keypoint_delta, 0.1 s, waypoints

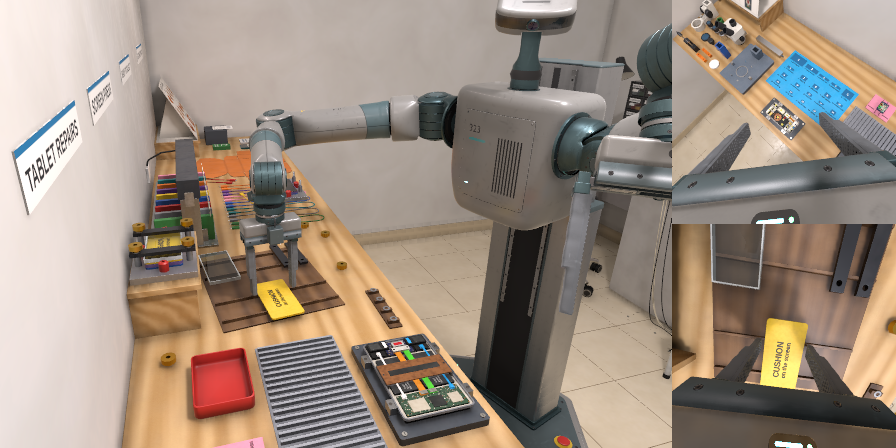R -142 577 1010, 0 100 0, 91 0 41, 82. L 294 258 393, -19 88 -44, -91 0 41, 128. Base. Camera 1361, 0 39 92, 100 -1 0

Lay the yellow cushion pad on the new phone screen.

R500509501499500498499501498 L500500501499499499499499499 B500500500
